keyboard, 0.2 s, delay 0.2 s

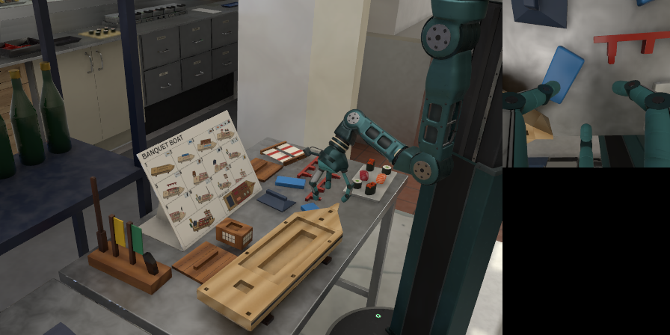R 267 762 1297, 0 100 0, 90 0 44, 82, tips 0 -49 153, 43 25 153, -43 25 153. Base. Camera 831, 1 46 89, 100 -2 0

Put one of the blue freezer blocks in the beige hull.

> a3 r2 s3 x1
